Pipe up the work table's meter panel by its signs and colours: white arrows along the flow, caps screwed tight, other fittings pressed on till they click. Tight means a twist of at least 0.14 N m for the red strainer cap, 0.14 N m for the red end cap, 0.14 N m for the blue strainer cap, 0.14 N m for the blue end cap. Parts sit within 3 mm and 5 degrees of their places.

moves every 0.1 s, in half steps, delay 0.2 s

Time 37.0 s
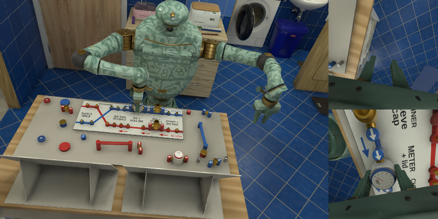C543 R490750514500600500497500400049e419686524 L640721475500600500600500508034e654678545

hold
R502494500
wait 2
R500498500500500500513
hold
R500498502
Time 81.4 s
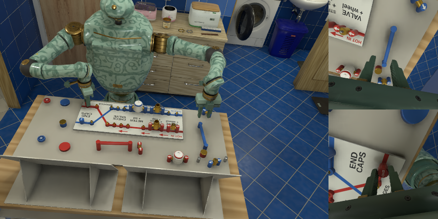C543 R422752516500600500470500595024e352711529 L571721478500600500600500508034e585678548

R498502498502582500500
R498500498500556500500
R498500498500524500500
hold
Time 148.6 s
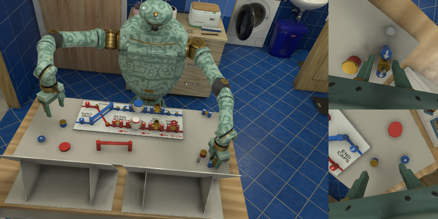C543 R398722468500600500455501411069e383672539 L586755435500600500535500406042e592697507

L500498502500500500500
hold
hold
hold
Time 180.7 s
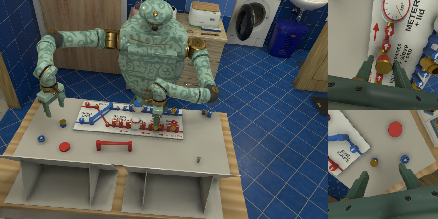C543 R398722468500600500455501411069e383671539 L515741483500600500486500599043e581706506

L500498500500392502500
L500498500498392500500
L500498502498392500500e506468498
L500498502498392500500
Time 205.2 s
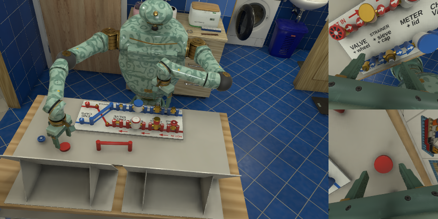C543 R409748446500600500463500407069e403685518 L526729507500600500417500556079e601685511

L622484484502442498500
L620484484502442498500
L620482484500440498500
L622482486500440498500
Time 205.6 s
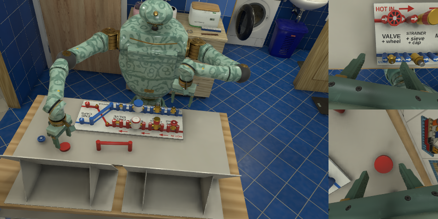C543 R409748446500600500463500407069e403685518 L552726503499600500401499516079e623682527

L624482486502440498500
L624482484500440498500
L622484484500442498500
L616488486500444498500
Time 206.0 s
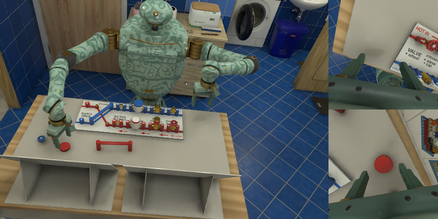C543 R409748446500600500463500407069e403685518 L578722500499600500404499472079e635681545

L608494487500448498500
L582504489500462498500
L552512494500476498500
R500500500 L524510499500488498500
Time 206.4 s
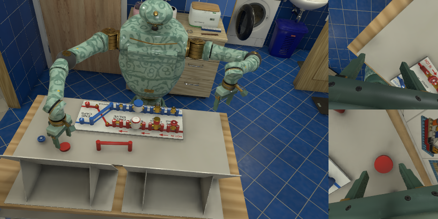C543 R409748446500600500463500407069e403685518 L601720496499600500422499437079e640683556

L508504500
hold
hold
R498508502
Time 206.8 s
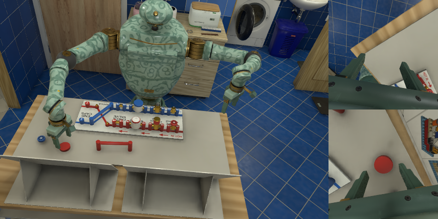C543 R409748446500600500463500407069e403685518 L606721496500600500427500432079e640684557

R496520502
R496532500
R498540500
R500536502
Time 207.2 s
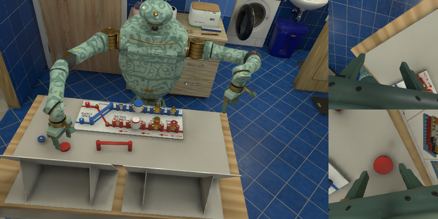C543 R408752446500600500463500407069e403687518 L606721496500600500427500432079e640684557

R500526502 L500498502
R500514500
hold
R502502502
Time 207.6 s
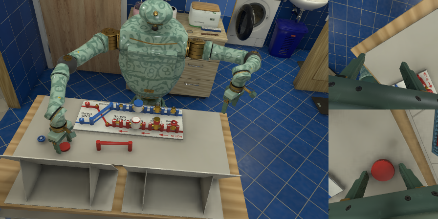C543 R408758446500600500463500407069e404691517 L605721496500600500427500432079e640684557

R500500502500500500469
hold
R500498500
hold
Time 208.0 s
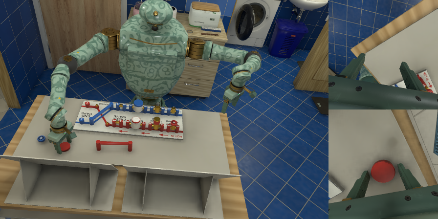C543 R408759446500600500463500407050e404691517 L606721496500600500427500432079e640684557

hold
hold
R506484504
R518468509500498500500
R545458523500496500500
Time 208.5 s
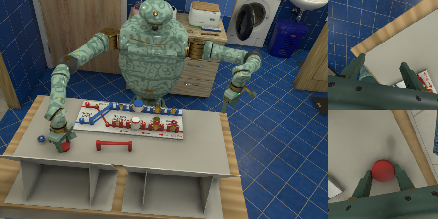C543 R409757446500600500463500407050e404690517 L605721496500600500427500432079e640684557

R571458536500492500500
R589464543500490500500
R600470547502490500500
R604472551502490500500
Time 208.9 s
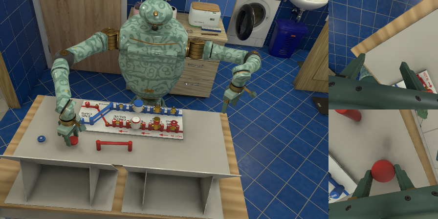C543 R423749452500600499468499405050e399684520 L606721496500600500427500432079e640684557

R604474551502490500500
R604474551502490498500
R606474549502490498500
R606474549500490500500
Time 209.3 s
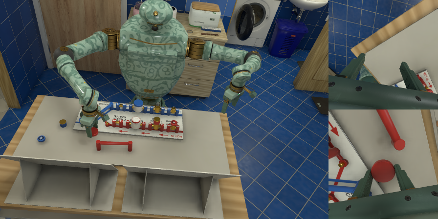C543 R445744463500600500475500403050e401680519 L606721496500600500427500432079e640684557

R606474549500490500500
R604476549500490500500
R602476549502490498500
R598478547502490498500
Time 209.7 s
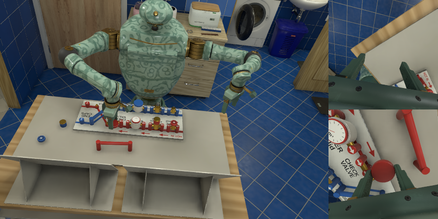C543 R468738473499600499483499402050e410677515 L606721496500600500427500432079e640684557

R589486543500490500500
R567498532500492500500
R543508519
R518508507
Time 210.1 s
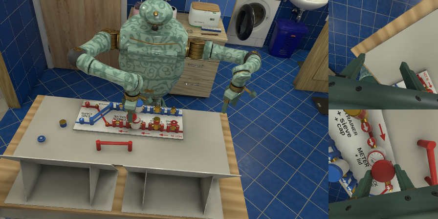C543 R487736481499600500490500401050e421675511 L606721496500600500427500432079e640684557

hold
hold
hold
hold
hold
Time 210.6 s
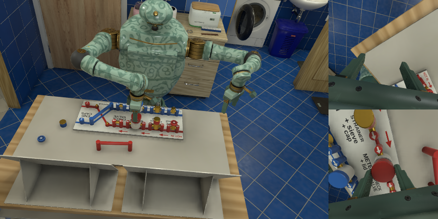C543 R489737482500600500490500401050e423676510 L606721496500600500427500432079e640684557

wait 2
R498506502
R498512502
R498516502
R498516500
R500518500
R500520502
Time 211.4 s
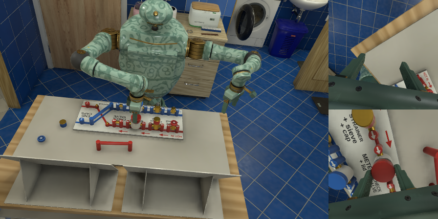C543 R489740482500600500490500401050e423678510 L606721496500600500427500432079e640684557

R500522502
R500522500
R500524500
hold
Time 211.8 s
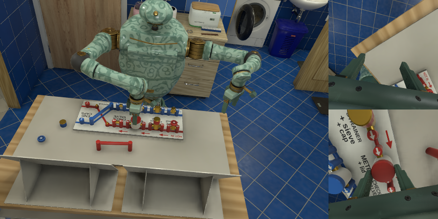C543 R489742482500600499490499401050e423680510 L606721496500600500427500432079e640684557

R498522500
hold
R498520500
R498512500
R498502500
R498498500500498500500
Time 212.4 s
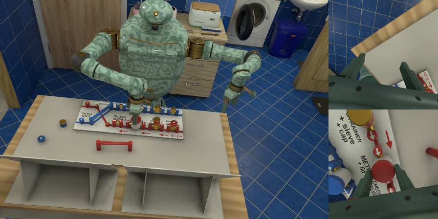C543 R489743482500600500490500401049e423680509 L606721496500600500427500432079e640684557

hold
R500496500
hold
hold
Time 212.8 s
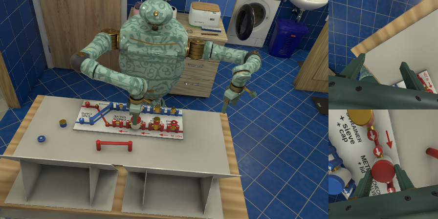C543 R489742482500600500490500400049e423680510 L606721496500600500427500432079e640684557

R498498500500500500514
hold
hold
R500496502
R500478500
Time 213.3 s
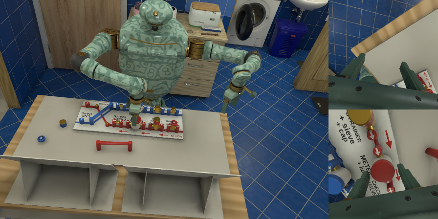C543 R489742482500600499490499400063e422680510 L606721496500600500427500432079e640684557

R494464492500498500470
R475464461500496500500
R454476425502492500500
R439492404500488500500
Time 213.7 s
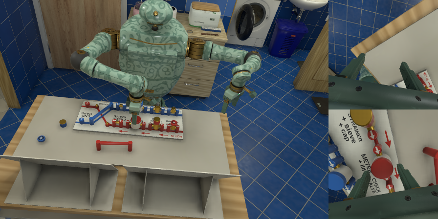C543 R488737481500600500491500400034e422676510 L606721496500600500427500432079e640684557

R437506398500488500500
R437516400500488500500
R443520410498490500500
R456524433498492500500
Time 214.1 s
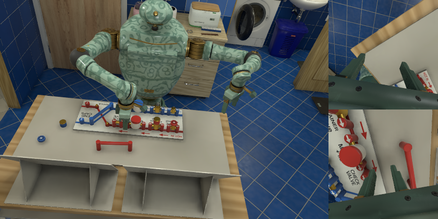C543 R475736460500600501499501400033e424676510 L606721496500600500427500432079e640684557

R475524459
R489516480498498500500
hold
R498500500
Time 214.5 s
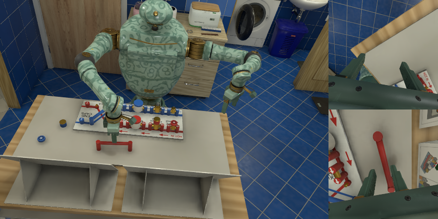C543 R467741447500600501504501400033e429680508 L606721496500600500427500432079e640684557

hold
R500502502
R498514502
R498528502
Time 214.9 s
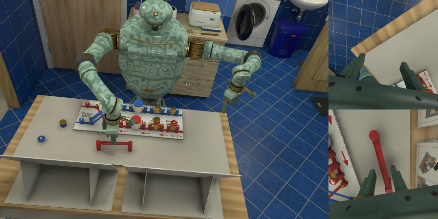C543 R466741447500600500504500400033e428680508 L606721496500600500427500432079e640684557

R498536502
R500534502
R500520502
R500508502
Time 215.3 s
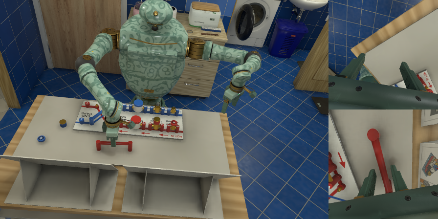C543 R466747447500600500504500400033e428684508 L606721496500600500427500432079e640684557

R500502500
hold
hold
R500498502500500500467
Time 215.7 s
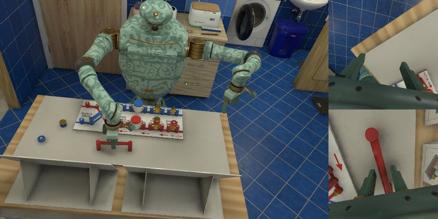C543 R466750447500600500504500400033e428685508 L606721496500600500427500432079e640684557

hold
hold
hold
hold
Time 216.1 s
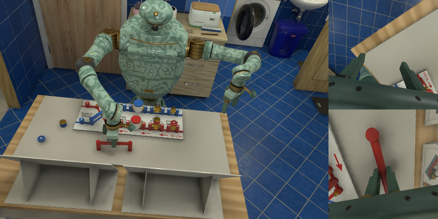C543 R466750447500600500504500400015e428685508 L606721496500600500427500432079e640684557

hold
R498482502
R494464508500504500500
R487446530500518500500
R476438557500532500500e431466524
R465448581500546500500e411474535
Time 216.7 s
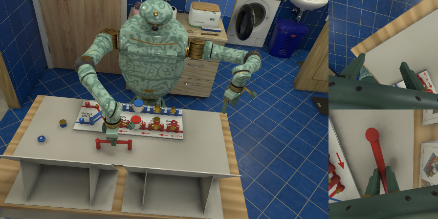C543 R465745449500600500501500400015e424680509 L606721496500600500427500432079e640684557

R455464597502556502500
R453476604502560502500
R453482606502562500500
R451484608502564500500
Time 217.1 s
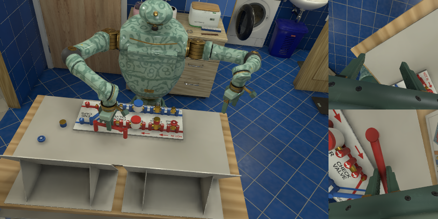C543 R458735466500600499466499406015e404676519 L605721496500600500427500432079e640684557

R451488606504562500500
R455500599504558500500
R461514589502552500500
R474526559502536502500
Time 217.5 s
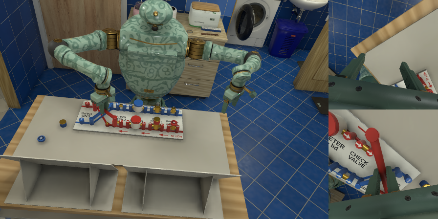C543 R448732489500600499428500431015e387677532 L606721496500600500427500432079e640684557

R489530530502518502500
R496520510
R500506504500502500500
hold
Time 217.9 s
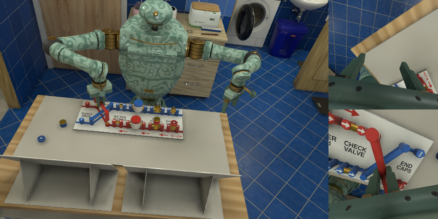C543 R444738499499600500414500448015e382681537 L606721496500600500427500432079e640684557

hold
R500506500
R500514502
R500516502
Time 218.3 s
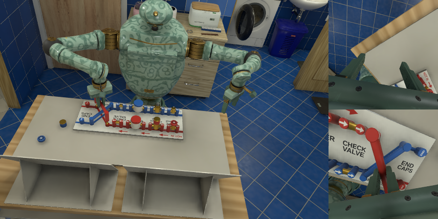C543 R444738500500600500414500449015e382681537 L606721496500600500427500432079e640684557

R500516502
R500518502
R500518502
R500518500
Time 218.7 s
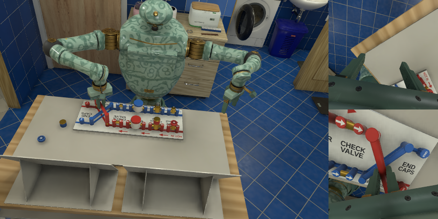C543 R444742500500600500414500449015e382683537 L606721496500600500427500432079e640684557

R500520500
R500520502
R498524502
R498526500
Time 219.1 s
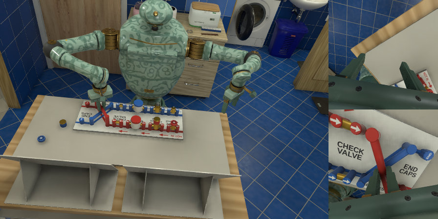C543 R444745500499600499414499449015e382684537 L606721496500600500427500432079e640684557

hold
hold
R500512500
R500502500
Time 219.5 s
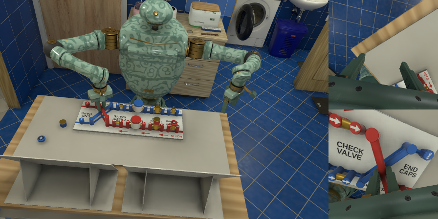C543 R443745500499600499414499449015e382685537 L606721496500600500427500432079e640684557

R500498500
R500496500
hold
hold
R500498500502498500513
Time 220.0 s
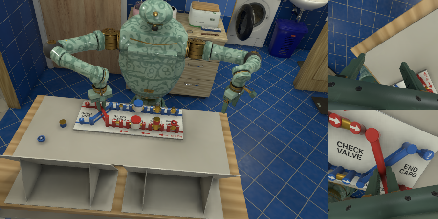C543 R444745500500600499414499449015e382685537 L606721496500600500427500432079e640684557

hold
hold
R500494502500500500500
R500480502
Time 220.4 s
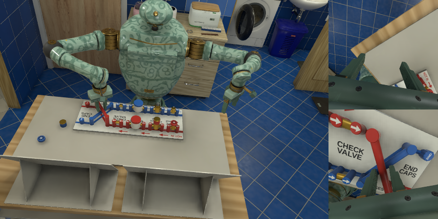C543 R444745500500600500415500448028e382684537 L606721496500600500427500432079e640684557

R494466500500498500500
R466462487500482500500
R433468472500462500523
R409490463500448500500
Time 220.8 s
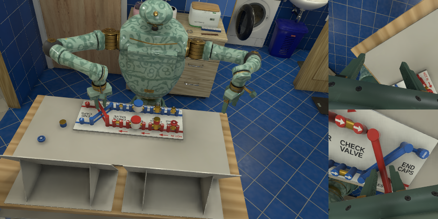C543 R441739498500600500418500443028e381681539 L606721496500600500427500432079e640684557

R397510457500440500500
R393520455500438500500
R393524455498438500500
R399528457498440500500
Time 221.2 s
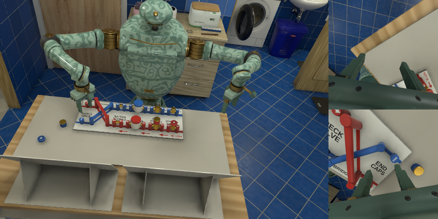C543 R419739490501600501448501415051e376681547 L606721496500600500427500432079e640684557

R407530463498446502500
R433530472498460502500
R461526483500476502500
R484516493500490502500
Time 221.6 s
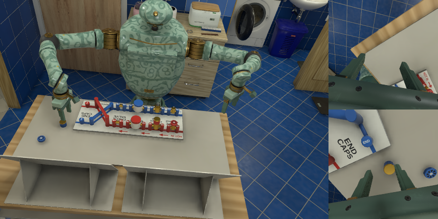C543 R400745482501600500484500401051e375683549 L605721496500600500427500432079e640684557

hold
hold
hold
hold
R500508500
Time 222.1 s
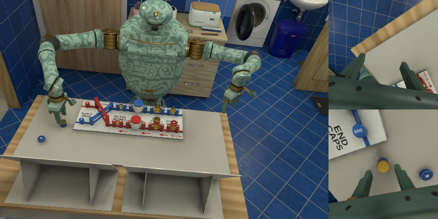C543 R398748481500600500488500401051e375683549 L606721496500600500427500432079e640684557

R500520502
R500532502
R500538500
R500534500
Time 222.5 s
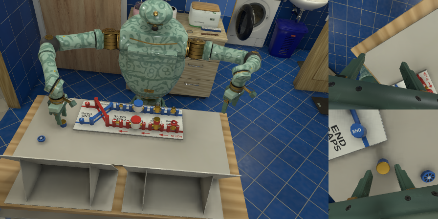C543 R398752481500600500488500401051e375685549 L606721496500600500427500432079e640684557

R500526502
R500514502
R500506500
hold
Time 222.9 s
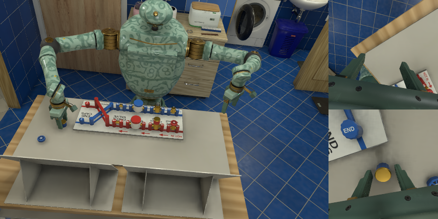C543 R398758481500600500488500401051e375687548 L606721496500600500427500432079e640684557

hold
R500498502500498500470
hold
hold
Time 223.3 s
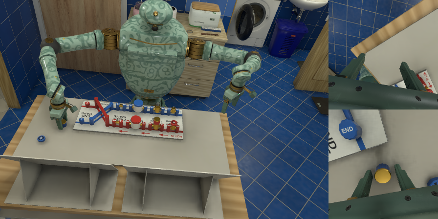C543 R398758481500600500489500401032e375687548 L606721496500600500427500432079e640684557

hold
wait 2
R500482502
R504460502500498500500
R522434507500488500500
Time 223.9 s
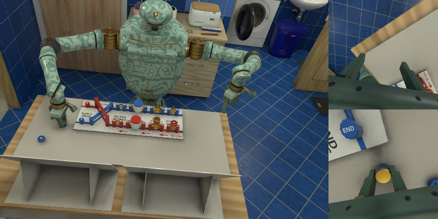C543 R398757481500600500489500401032e375687548 L605721496500600500427500432079e640684557

R544422515500476500500e502466500
R573432522500462500500e506468494
R597450527500450500500e513470482
R611468530500442500500e519478471
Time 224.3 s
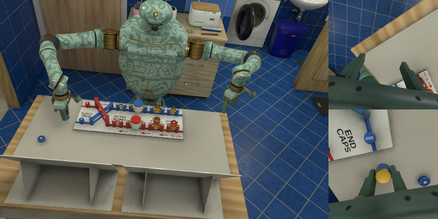C543 R407742484500600500506500400032e375681548 L606721496500600500427500432079e640684557

R615482532502440500500e525486461
R615486534502440498500e533482455
R617486532502440498500e536482451
R617484532500438498500e546484445
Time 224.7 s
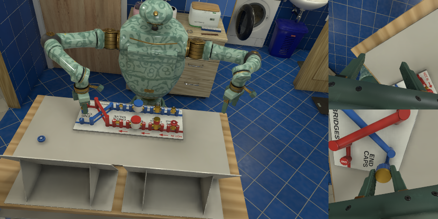C543 R431737490499600500548500412032e381676541 L606721496500600500427500432079e640684557

R615486532500438498500e554484442
R615484534500440498500e562478442
R617486534502440498500
R617486532502440498500
